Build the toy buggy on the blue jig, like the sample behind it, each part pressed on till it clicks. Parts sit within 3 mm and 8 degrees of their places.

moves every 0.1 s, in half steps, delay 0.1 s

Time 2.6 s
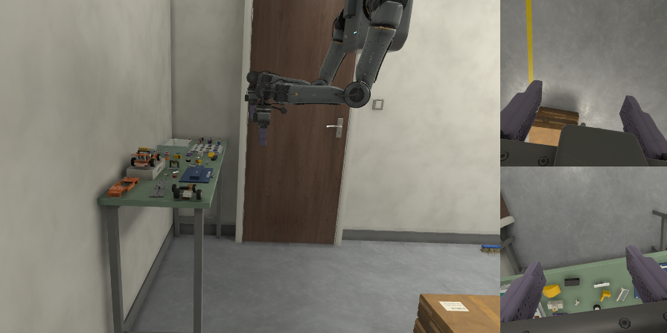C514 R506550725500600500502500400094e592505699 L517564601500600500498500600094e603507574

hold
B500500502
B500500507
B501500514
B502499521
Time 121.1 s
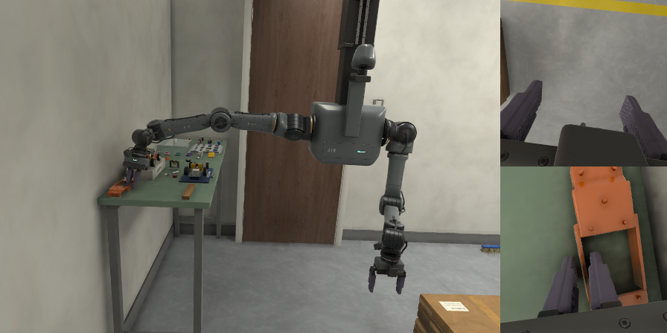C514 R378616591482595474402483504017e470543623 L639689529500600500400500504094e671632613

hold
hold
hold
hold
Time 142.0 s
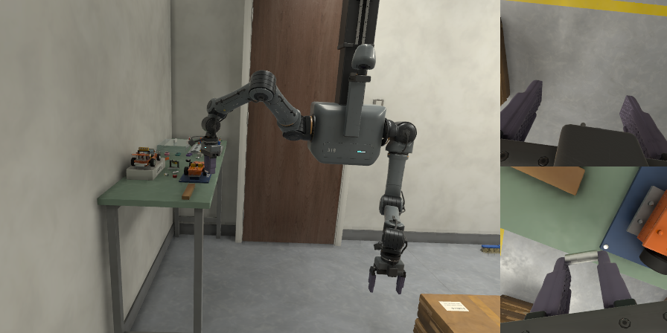C514 R459606615500600500437500578033e513506573 L639688529500600500400500504094e671632613

R500548492500492500500
R500538498
R500520500
hold
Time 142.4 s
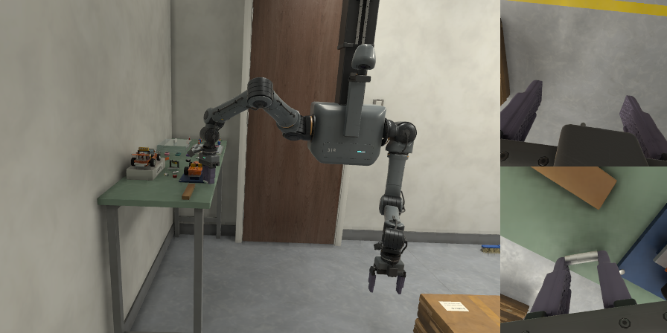C514 R459615613500600500432500573033e511511572 L639689529500600500400500504094e671632613

R500500500
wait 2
R500504500
R498510500498498500500
R498510500
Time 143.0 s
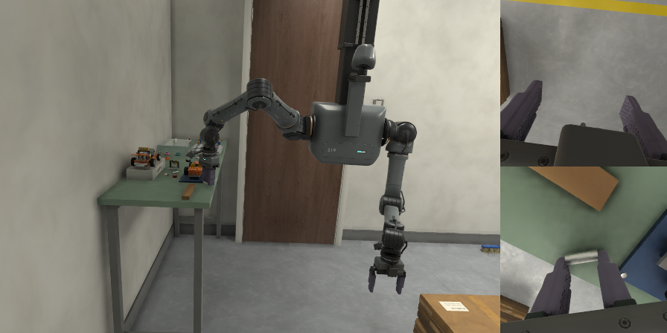C514 R459616613500600500432500573033e510512572 L639689529500600500400500504094e671632613

R500508502
R500508500
R500506500
hold
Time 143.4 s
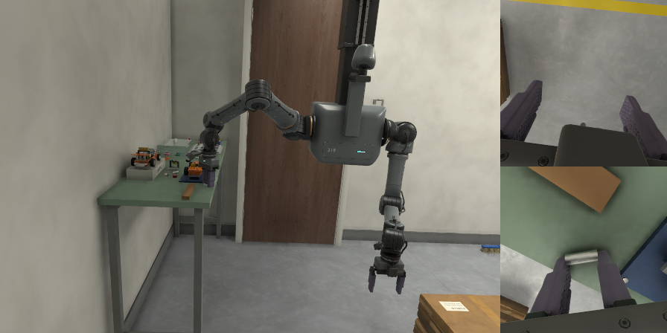C514 R459618613500600499432500573033e509512572 L639689529500600500400500504094e671632613

hold
R500500500500500500510
R500500500500500500509
hold
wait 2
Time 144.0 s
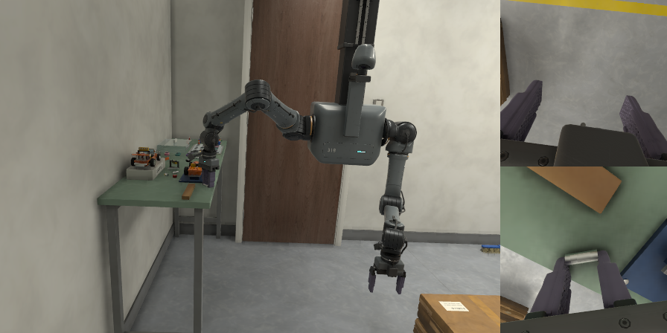C514 R459618613500600499432500573042e509512572 L639689529500600500400500504094e671632613

hold
R500488500
R500464500500502500500
R500450500500514500500
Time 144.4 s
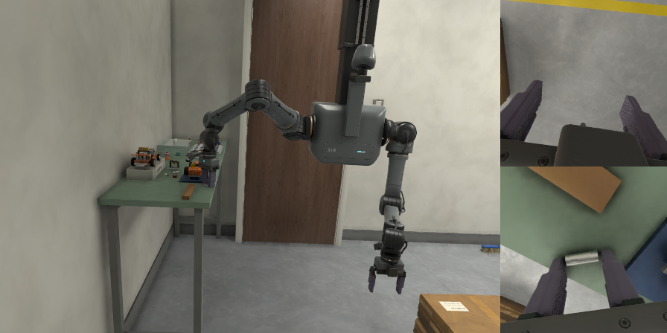C514 R459616613500600499432500573042e510510572 L639689529500600500400500504094e671632613

R498450500498534498500
R494460500498550496500e505462526
R494474502498558494500e497466528
R494484502498560494480e491474526
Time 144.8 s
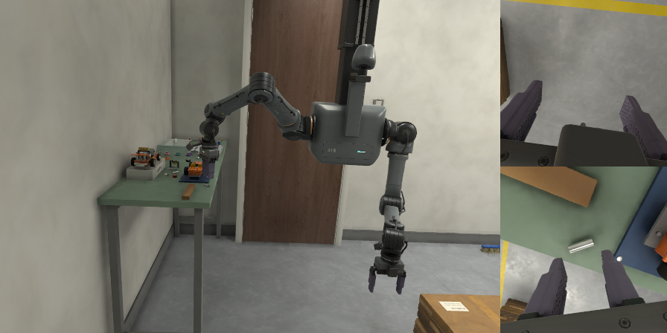C514 R458606613501600498456502590042e512503577 L639689529500600500400500504094e671633613

R494488500498562494500
R494488500498562494500
R494488502500562494500
R494488502500562494500
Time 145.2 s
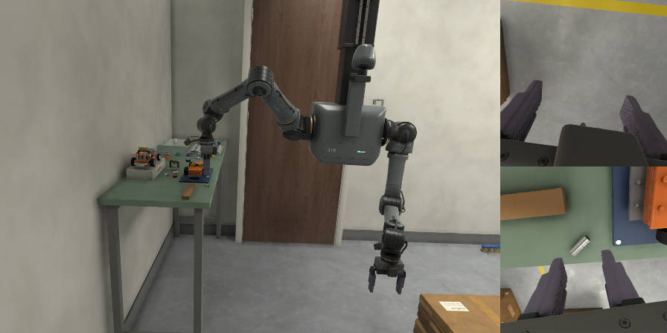C514 R457603614504600495502505600035e510498582 L639689529500600500400500504094e671632613

R494486500500562492500
R492486500500560492500
R494490500500558492500
R496494500502552492500
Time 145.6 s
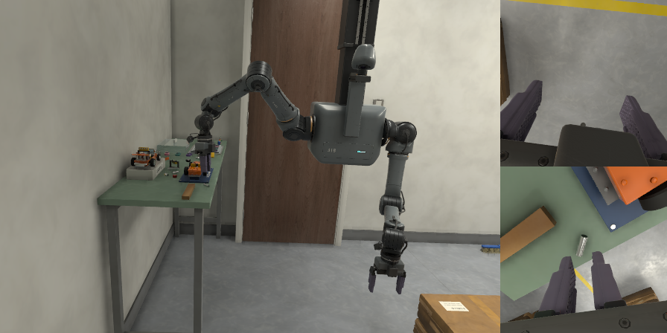C514 R455600614507599492547504588022e509494588 L639689529500600500400500504094e671632613

R496500500502544494500
R498510500500534496500
R500526498500520498500
R502526498500508498500
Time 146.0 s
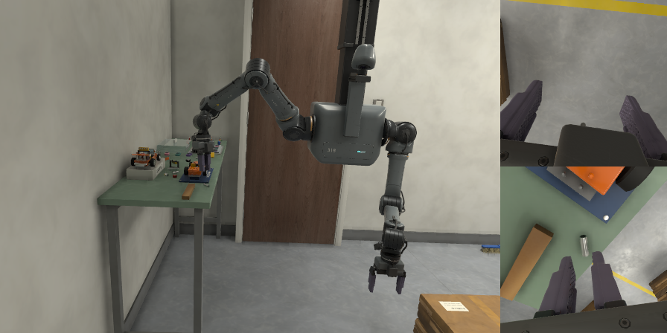C514 R454602614508599490572501569022e507493591 L639689529500600500400500504094e671632613

R502512498
hold
hold
hold
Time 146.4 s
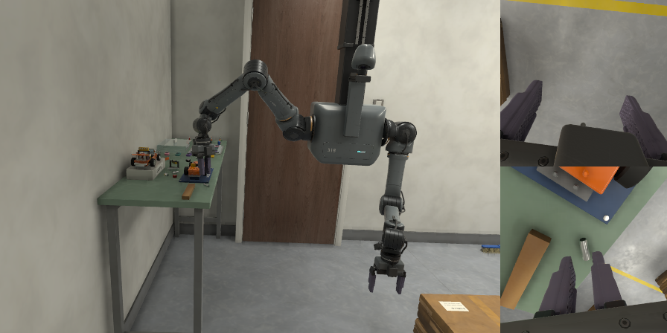C514 R455604613509599490573501568022e506494591 L639689529500600500400500504094e671632613

R502516500
R502532498502502500500
R504540498
R504540496
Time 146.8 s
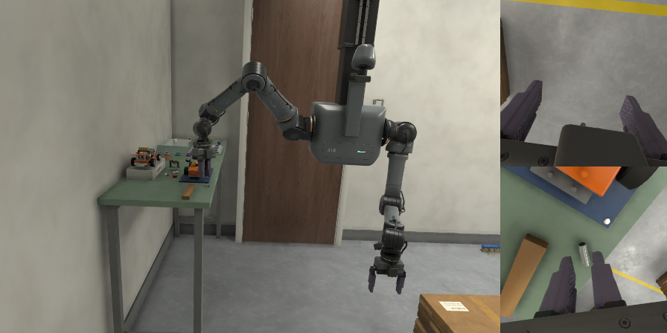C514 R455610613509599491574500568022e504497590 L639689529500600500400500504094e671632613

R504536498
R502528498
R502522496
R502516498
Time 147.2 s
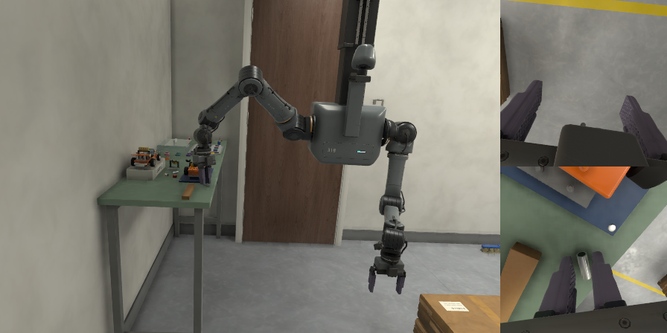C514 R456617612509599491574500568022e501500589 L639689529500600500400500504094e671632613

R500508500e496500506
R500502500
hold
R500500498500500500478
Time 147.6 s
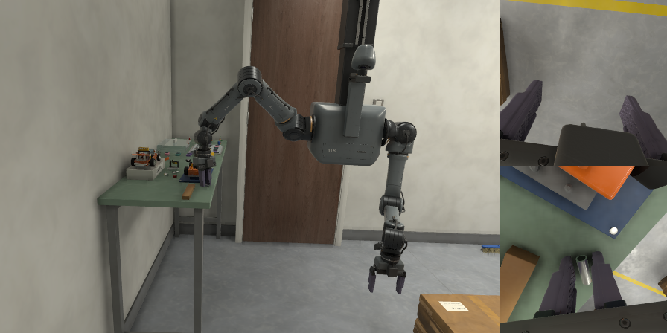C514 R456618612509599491574500568022e501500590 L639689529500600500400500504094e671633613

hold
hold
hold
hold
